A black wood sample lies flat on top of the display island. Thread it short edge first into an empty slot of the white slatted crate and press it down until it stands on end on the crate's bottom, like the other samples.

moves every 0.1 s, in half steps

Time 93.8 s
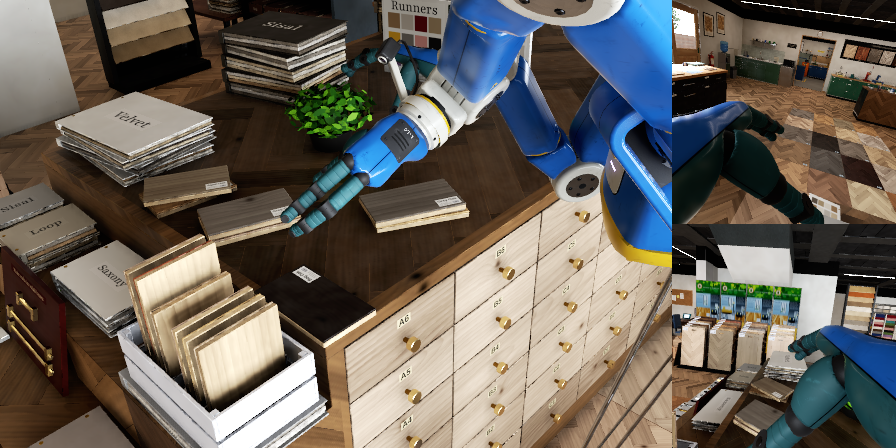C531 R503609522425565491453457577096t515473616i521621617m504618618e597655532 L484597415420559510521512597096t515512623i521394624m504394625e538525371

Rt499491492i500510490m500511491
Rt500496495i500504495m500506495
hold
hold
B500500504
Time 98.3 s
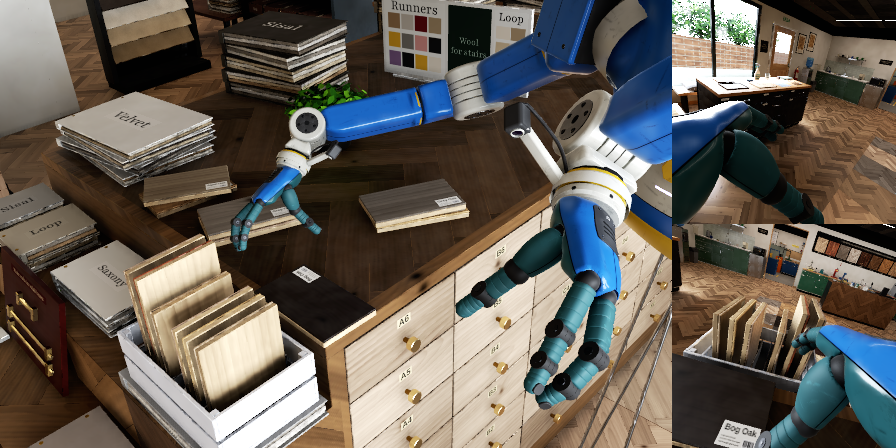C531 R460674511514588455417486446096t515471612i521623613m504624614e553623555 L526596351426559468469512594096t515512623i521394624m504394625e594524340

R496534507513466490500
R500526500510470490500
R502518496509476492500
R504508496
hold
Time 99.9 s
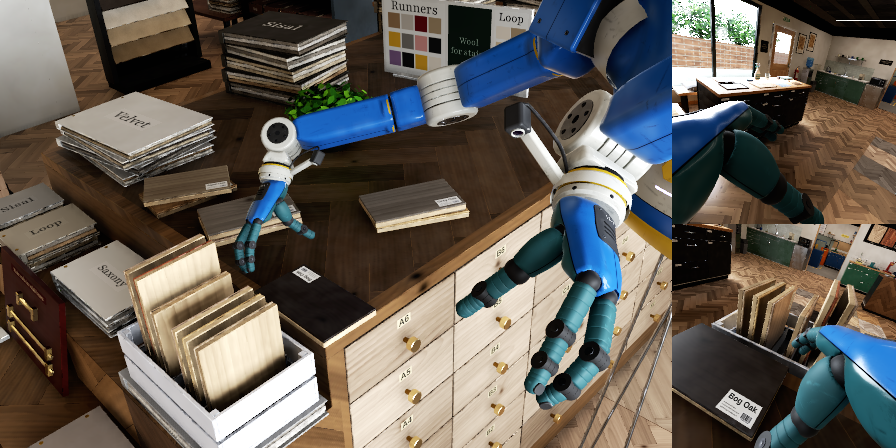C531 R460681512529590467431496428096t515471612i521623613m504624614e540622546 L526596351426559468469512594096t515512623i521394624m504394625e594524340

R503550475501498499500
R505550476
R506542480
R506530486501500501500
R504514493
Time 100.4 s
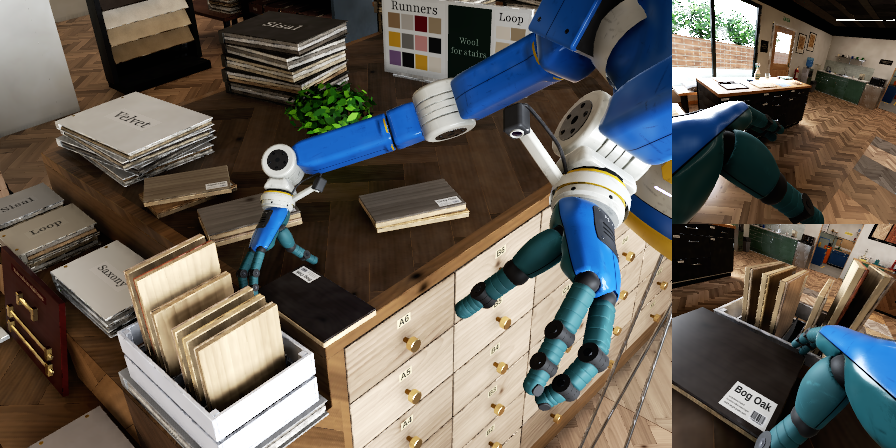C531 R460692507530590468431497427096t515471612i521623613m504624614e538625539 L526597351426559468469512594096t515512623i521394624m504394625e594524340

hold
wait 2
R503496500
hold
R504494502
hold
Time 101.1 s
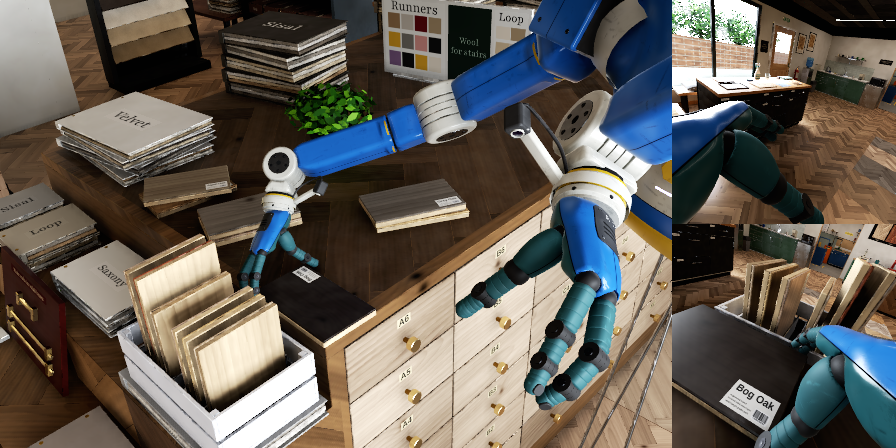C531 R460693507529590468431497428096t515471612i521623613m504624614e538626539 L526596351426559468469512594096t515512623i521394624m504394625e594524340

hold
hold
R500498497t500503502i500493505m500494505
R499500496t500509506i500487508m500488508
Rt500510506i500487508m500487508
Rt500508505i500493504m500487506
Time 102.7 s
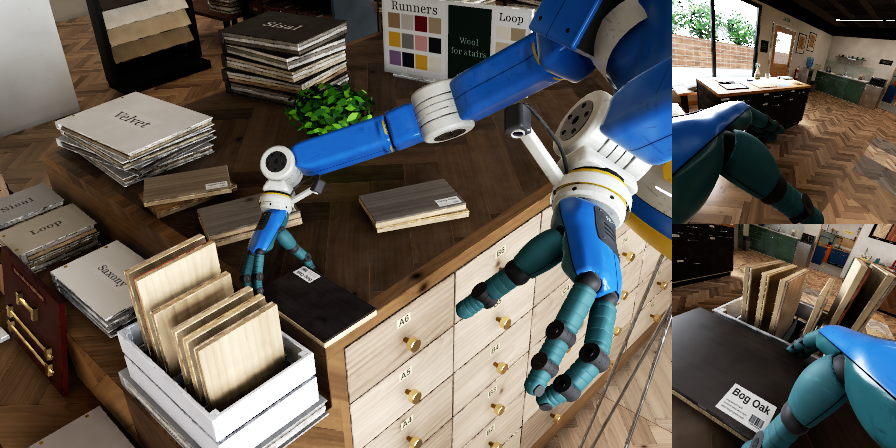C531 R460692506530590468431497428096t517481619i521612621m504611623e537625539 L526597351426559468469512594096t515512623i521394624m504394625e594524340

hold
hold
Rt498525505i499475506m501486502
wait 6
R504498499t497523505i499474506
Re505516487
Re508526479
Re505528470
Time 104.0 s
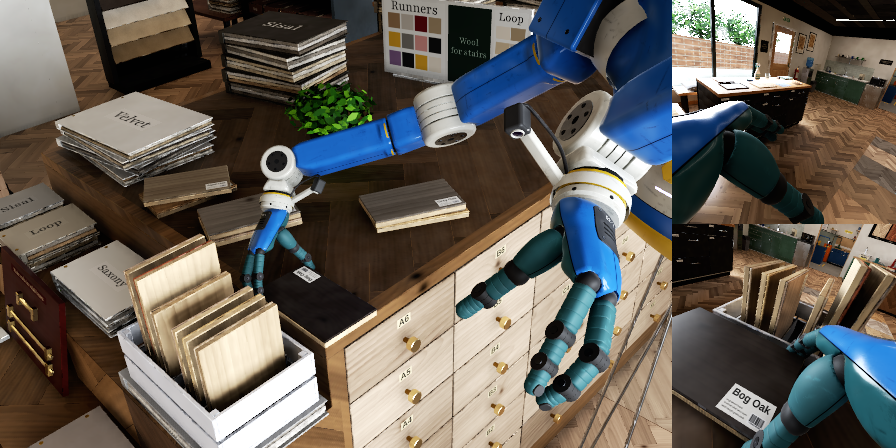C531 R460692506530590468431497428096t516481620i521612621m504611623e538628537 L526597351426559468469512594096t515512623i521394624m504394625e594525340

Re502524468
Re501522466
Re499522465
Re498518463
R503498500e498514460
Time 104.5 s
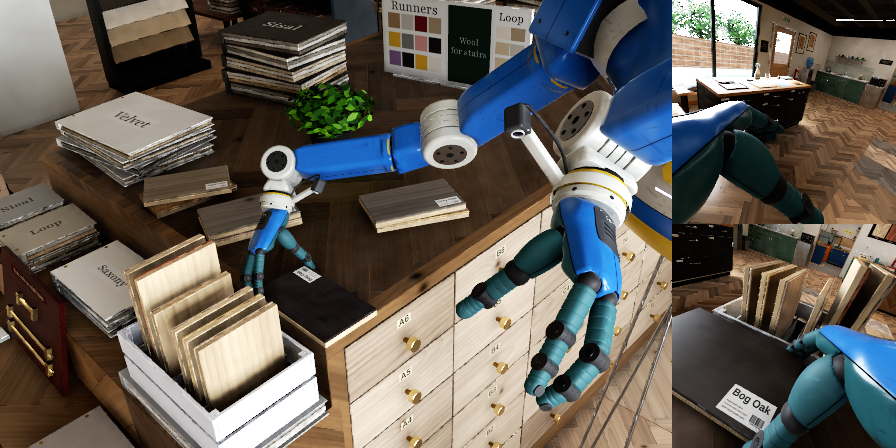C531 R460692506530590468431497428096t516481619i521612621m504611623e539633530 L526597351426559468469512594096t515512623i521394624m504394625e594525340

Re494510462
Re492508460
Re490506460
R503496500501500501500e492508463
R503488503506500506500e503512475
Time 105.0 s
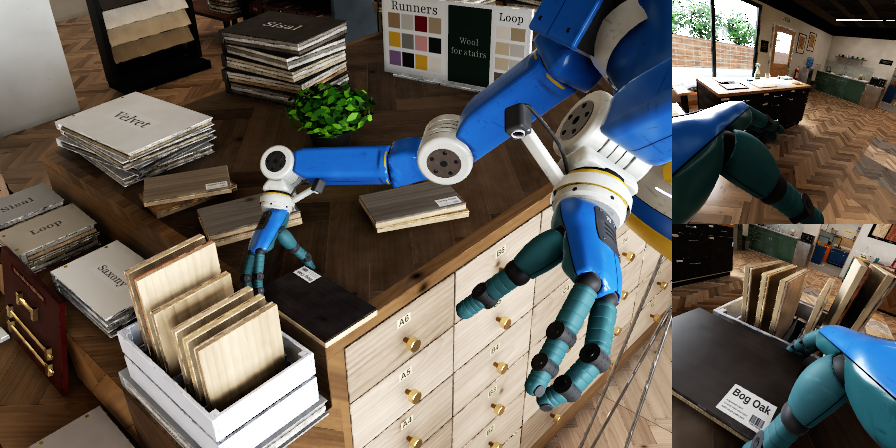C531 R460692506530590468431497428096t516481619i522612621m504611623e537636520 L526597351426559468469512594096t515512623i521394624m504394625e594525340

R501474504510500510500t499522505m500485503
R496456510517500517500
R493444510524500522500
R497436503528500526500
R507432493531500526500
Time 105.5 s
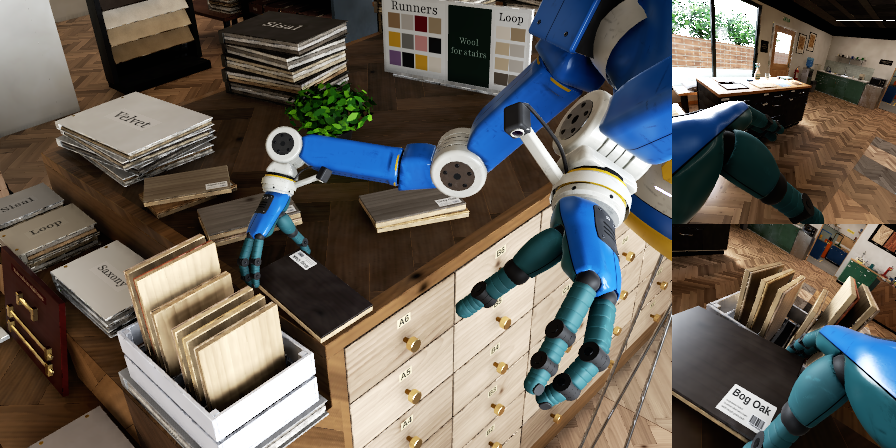C531 R458685509519596480431498428096t515481619i522612621m504610623e544642518 L526596351426559468469512594096t515512623i521394624m504394625e594525340

R514434486531500526500
R517436481531498526500
R520440478529498528500
R522442476529500528500e537524487
R526446472531500526500
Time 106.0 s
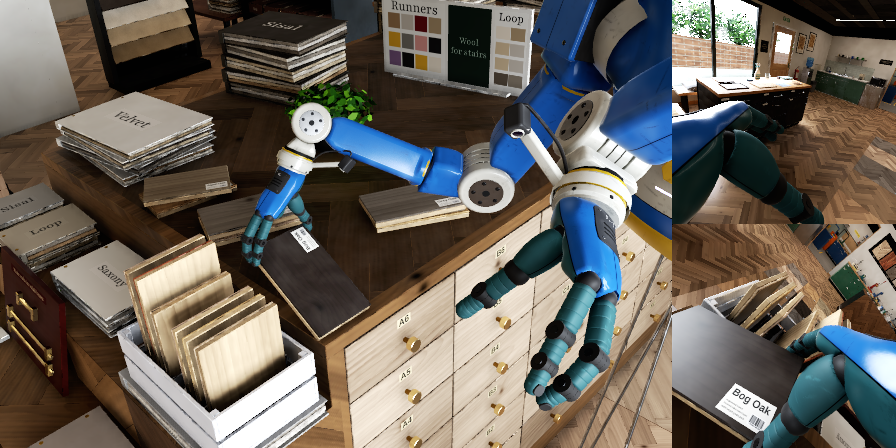C531 R461670506495600505431501427096t516480619i522612621m504610624e555649516 L526596351426559468469512594096t515512623i521394624m504394625e594525340

R529446470531500526500
R535450464531500526500
R538454461529500528500
R539458457531500526500
R539462457531500526500
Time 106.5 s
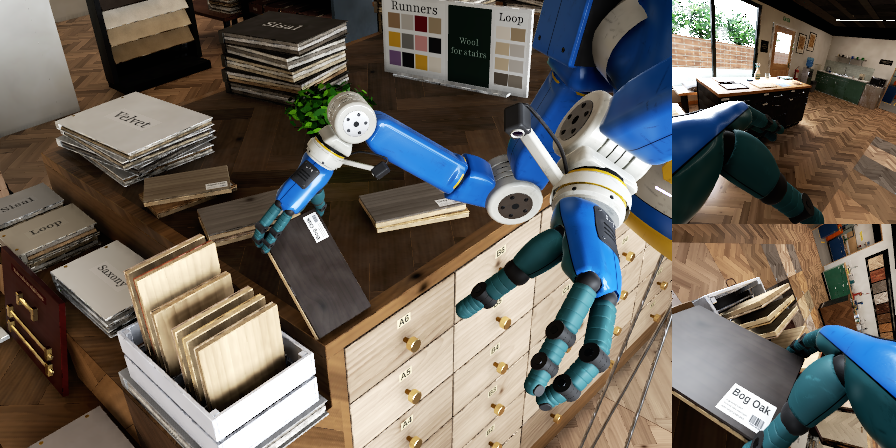C531 R468657498471590533430503428096t516480619i521612621m504610624e565654514 L526596351426559468469512594096t515512623i521394624m504394625e594525340

R542466454531500526500
R543468456531500526500t500522505i498474506
R548468457529500525500e538510502
R552464464528500526500e537508509
R564444483525498523500e534506515
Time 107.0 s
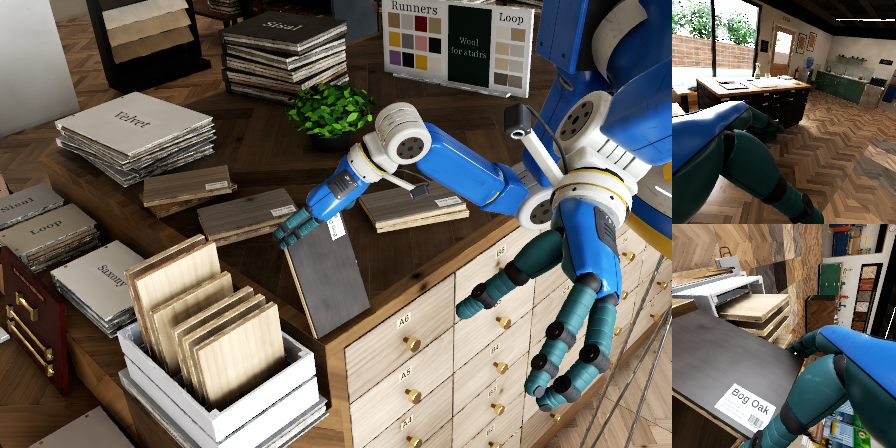C531 R478649488453571553429506430096t518480619i521611621m504610624e575657514 L526597351426559468469512594096t515512623i521394624m504394625e594525340

R569430500522498520500
R555438505517500515500t497522505i499474506
R534460504511500509500
R518474502507500504500
R513476502507500504500
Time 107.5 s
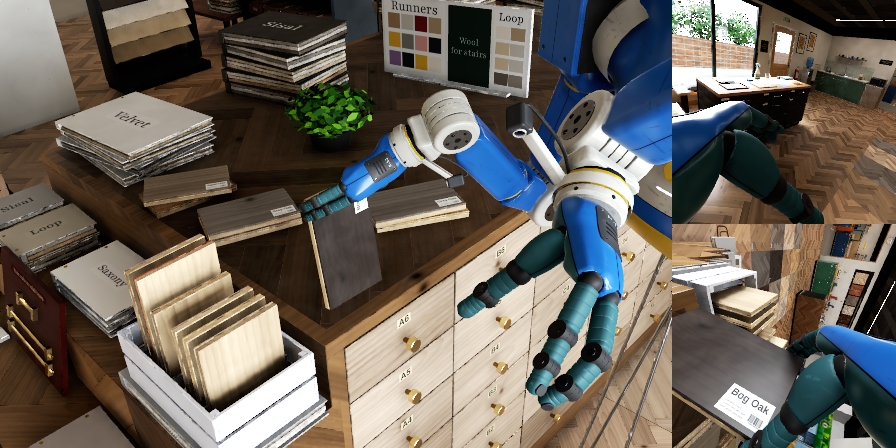C531 R489637488445557561429507430096t518480619i521611621m504610624e579658517 L526596351426559468469512594096t515512623i521394624m504394625e594525340

R514474500507500507500t496521505m501486502
R516472499507500507500
R516472493506498506500e525516434
R516472496506498506500e567522347
R500462497508500506500e540514357
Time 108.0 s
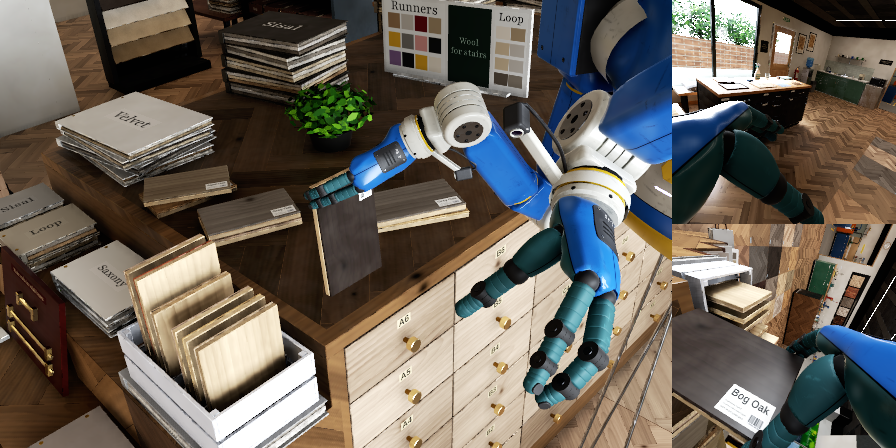C531 R491631488441551563430506429096t517480619i522611621m505610624e584660505 L526596352426559468469512594096t515512623i521394624m504394625e594525340

R472442491513502510500e450494454
R435436482511500509500e376480536
R406452477506498506500e354464562
R392472476e364452555
R389482474e391454525
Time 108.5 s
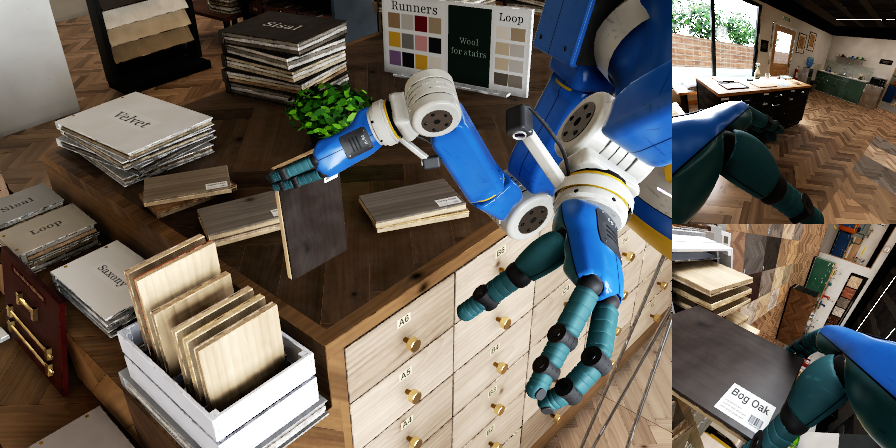C531 R475620483439543566429508430096t517480619i522611621m505610624e561654505 L526597351426559468469512594096t515512623i521394624m504394625e594525340

R393488467e409454504
R396490461e423456486
R395494457
R395498457
R395500457
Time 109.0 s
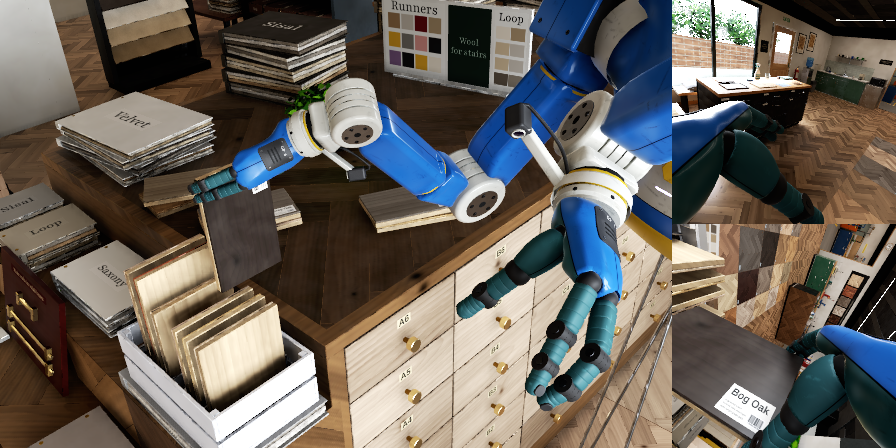C531 R448619474439544566429508430096t517480619i522611621m505610624e542643502 L526597351426559468469512594096t515512623i521394624m504394625e594525340

R398500460
R409502465t496521505i498473506
R426502472499496501500
R454500481
R482498490
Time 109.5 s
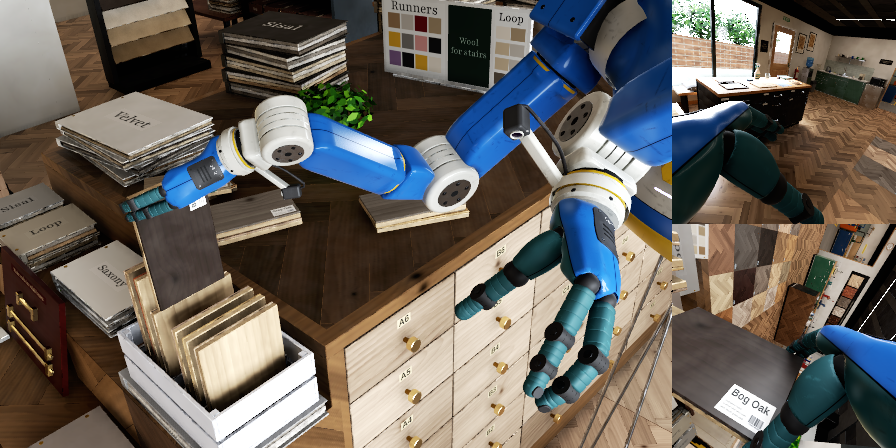C531 R428620466439543566429508430096t516480619i522611621m505610624e531633495 L526597351426559468469512594096t515512623i521394624m504394625e594525340

hold
hold
hold
hold
hold
hold
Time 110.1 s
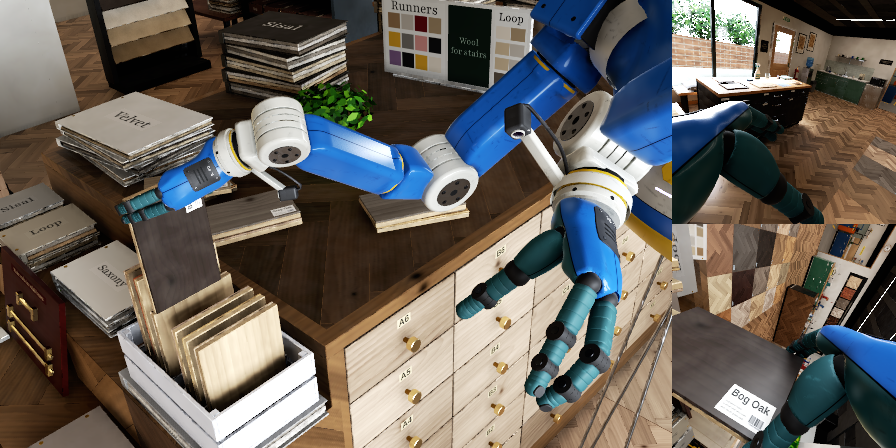C531 R427620465438544565430507429096t516480619i522611621m505610624e531633495 L526597351426559468469512594096t515512623i521394624m504394625e594525340

R504498502
hold
hold
hold
R504518502
R503546500
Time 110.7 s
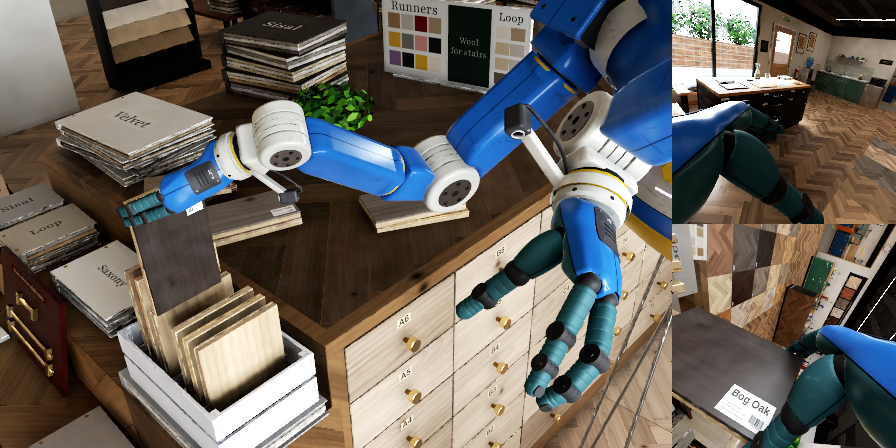C531 R427621465438544565430507429096t516480619i522611621m505610624e532634495 L526597351426559468469512594096t515512623i521394624m504394625e594525340

R504578499e522524515
R504592496500500503500e522522523
R504606499e525524523
R504604502
R504596502
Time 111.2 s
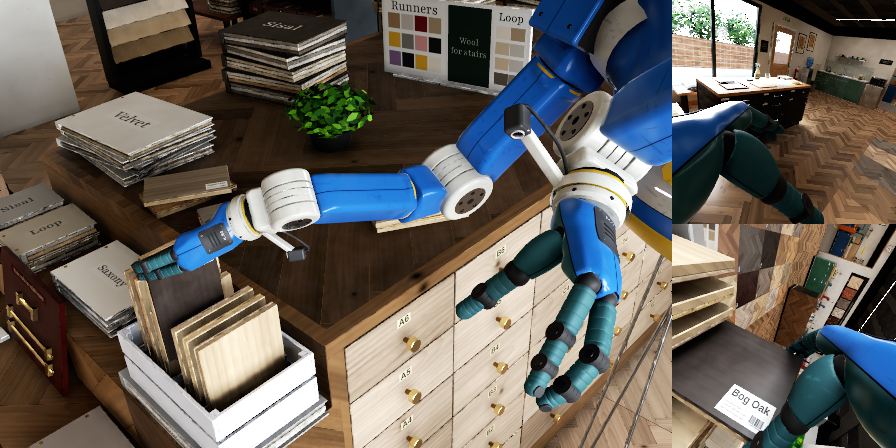C531 R427647465438543565430506429096t516480619i522611621m505610624e538640499 L526597351426559468469512594096t515512623i521394624m504394625e594525340

R504584502t498520505
R504572499
R504560502
R503550503499498499500e501500504
R500544506497500497500e496496507
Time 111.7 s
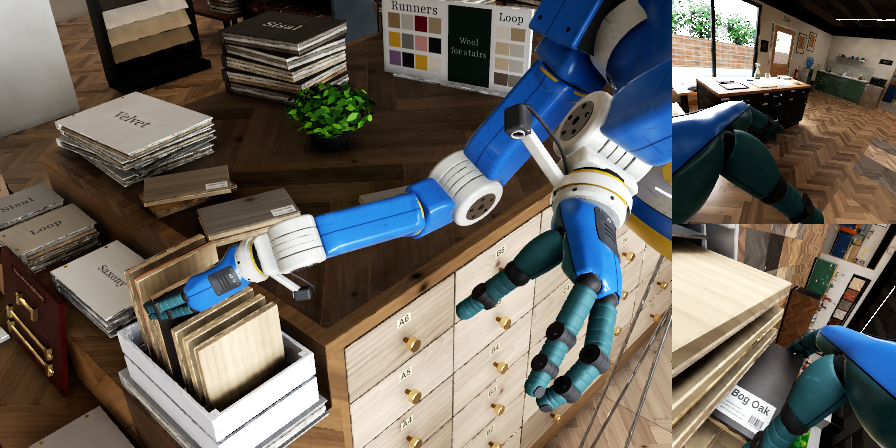C531 R427663465438543565430506429096t516480619i522611622m505610624e541643498 L526597351426559468469512594096t515512623i521394624m504394625e594525340

R500536506e490494510
R500532503499500499500
R501524501
R501518501
R504516502
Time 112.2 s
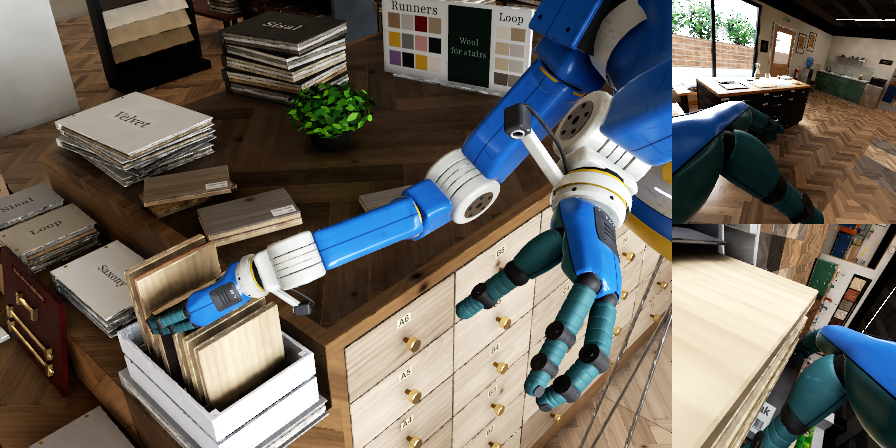C531 R427671465438544564430506429096t516480619i521611621m504609624e541642499 L526597351426559468469512594096t515512623i521394624m504394625e594525340

R506516503
hold
hold
hold
R501502507
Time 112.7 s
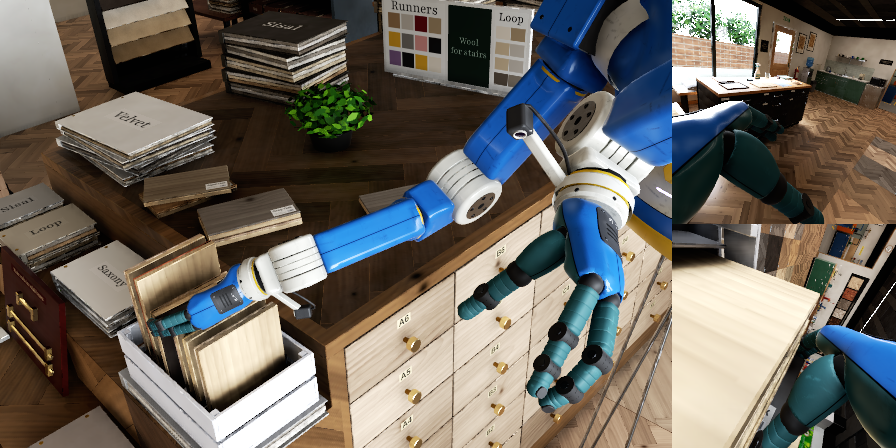C531 R427672465437545564430505428096t517480619i520611621m504609624e541643499 L526597351426559468469512594096t515512623i521394624m504394625e594525340

R503494506503500497500
R500494503
R497496500t496520505i500473506
R497498497
R499500499
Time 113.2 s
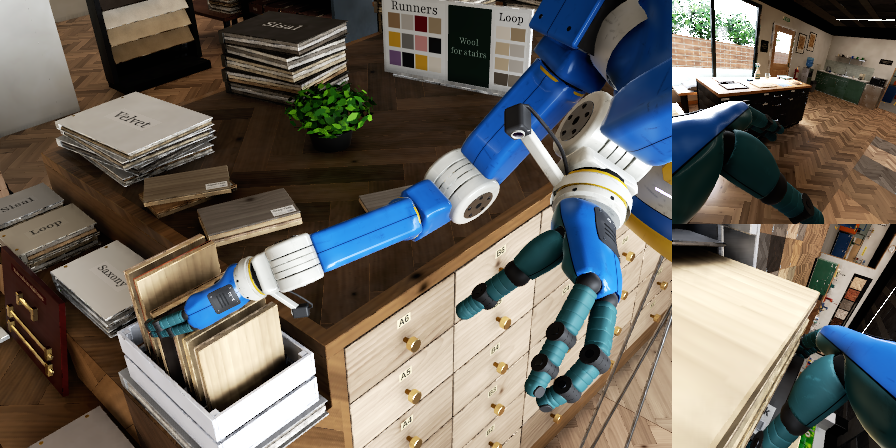C531 R426672464438545564430506429096t516479619i521611622m505609624e540642498 L526597351426559468469512594096t515512623i521394624m504394625e594525340

R501502499
R501504501
R503504503
R503504503
hold
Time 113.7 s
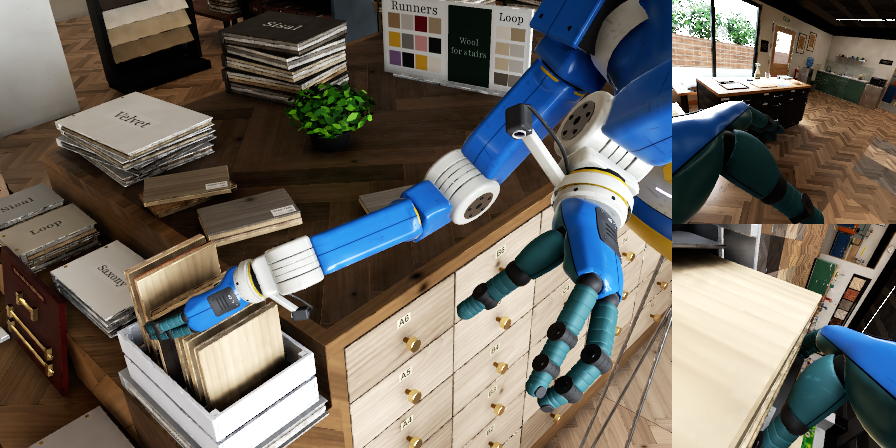C531 R426672464438545564430506429096t516479619i521611622m505609624e540642498 L526597351426559468469512594096t515512623i521394624m504394625e594525340

hold
hold
Rt502516505i500480505m500490501
R504498504t499505502i500493503m500497501
R504496504t500499499i500501499m500501499
Rt500497498i500503498m500503498
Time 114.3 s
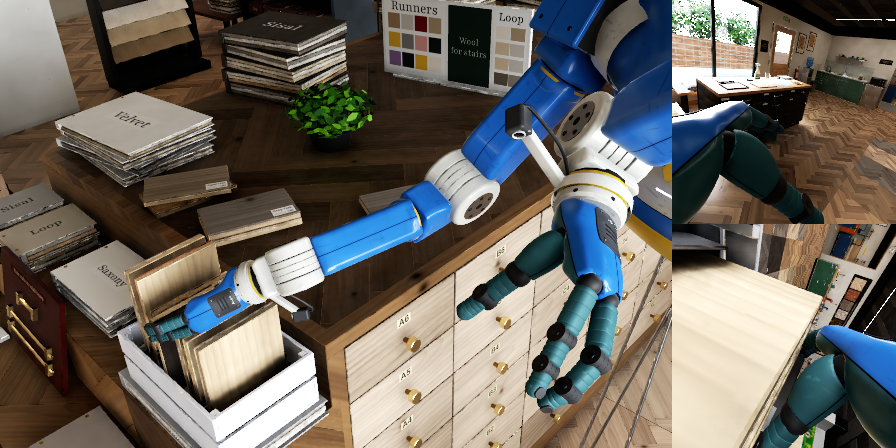C531 R426673464438545564430506429096t516478618i522613620m504612623e540642498 L526597351426559468469512594096t515512623i521394624m504394625e594525340

Rt500495497i500504497m500504497
Rt499489492i500511491m500510492
Rt498494496i499511491m500511492
Ri499507494
Rt500502500i500501499m500503498
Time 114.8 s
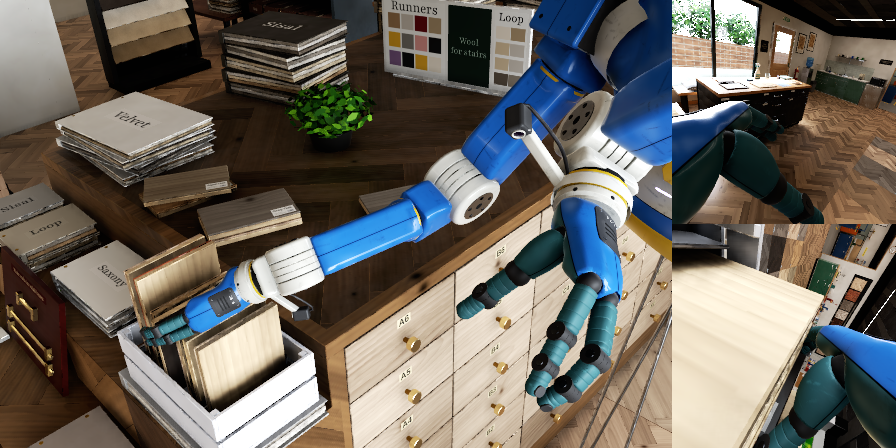C531 R426672464438545564430507429096t514470613i521625611m504624614e540642498 L526597351426559468469512594096t515512623i521394624m504394625e594525340

Rt501501500i500498502
hold
R503492500
R509472495
R516446488
R530422471
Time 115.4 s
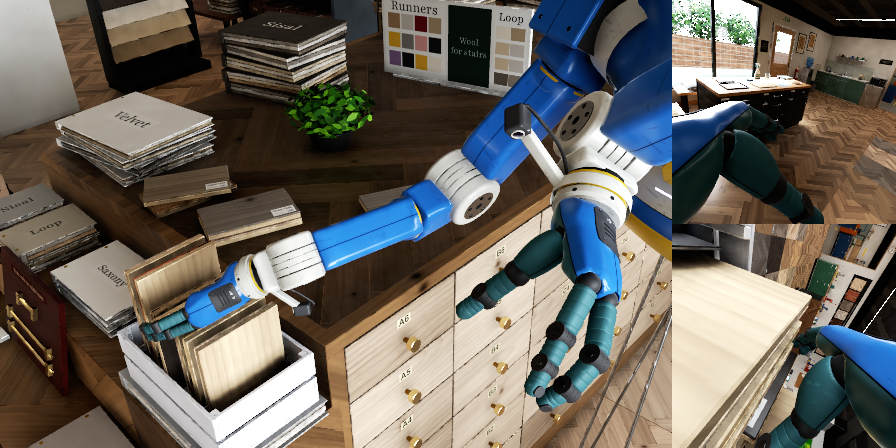C531 R427668463438545564430507428096t515470613i521623613m504624614e540642498 L526597351426559468469512594096t515512623i521394624m504394625e594525340

R542412460
R546422453e492492497
R541440458e487488501
R526468475e489490503
hold
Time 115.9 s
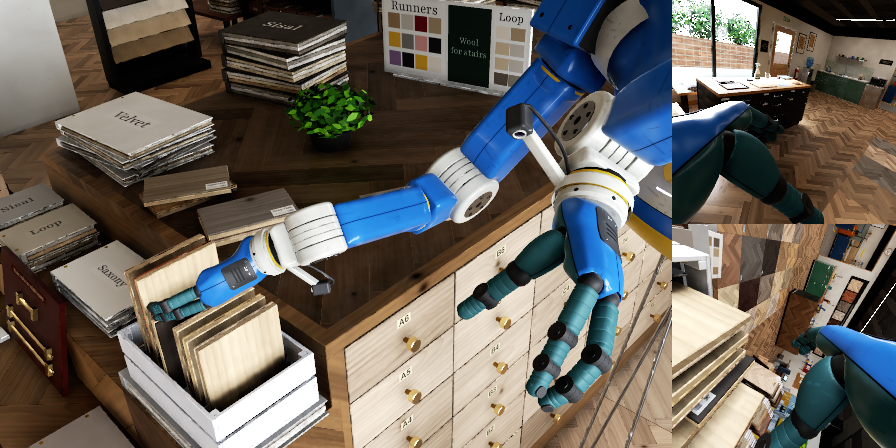C531 R436652453438545564431506428096t515470613i521623613m504624614e539641498 L526597351426559468469512594096t515512623i521394624m504394625e594525340

hold
R500496503
hold
hold
hold
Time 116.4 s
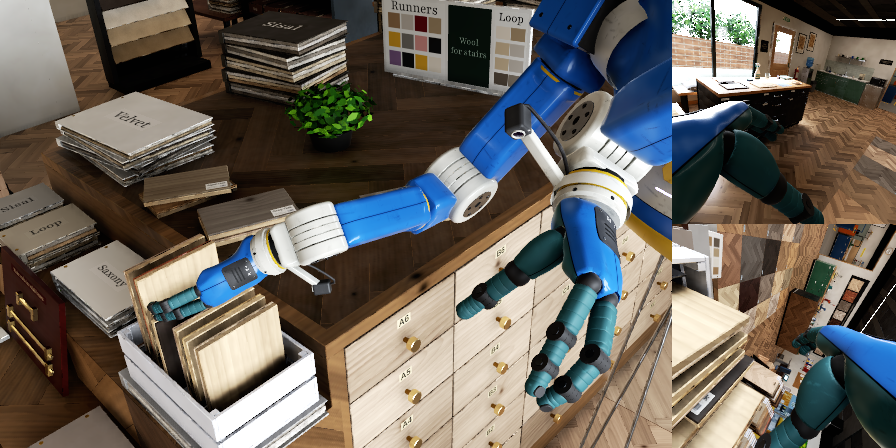C531 R436652453438545564430507429096t515470613i521623613m504624614e539641498 L526597351426559468469512594096t515512623i521394624m504394625e594525340

hold
hold
hold
hold
hold
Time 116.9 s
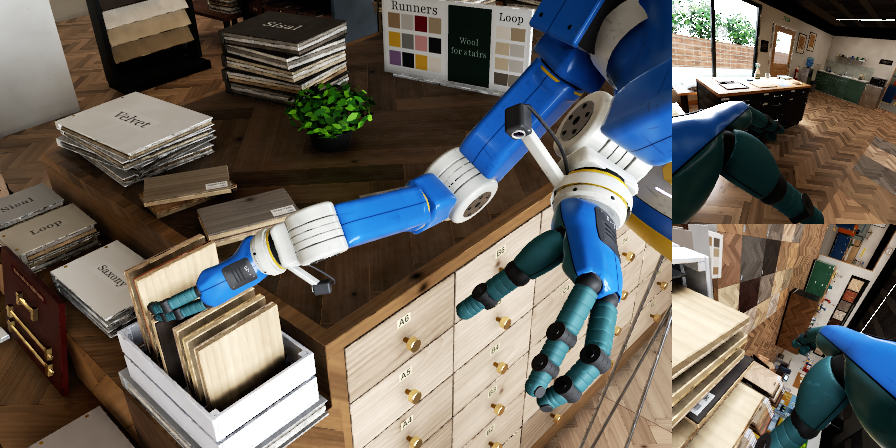C531 R436652453438545564430507429096t515470613i521623613m504624614e539641498 L526597351426559468469512594096t515512623i521394624m504394625e594525340

done
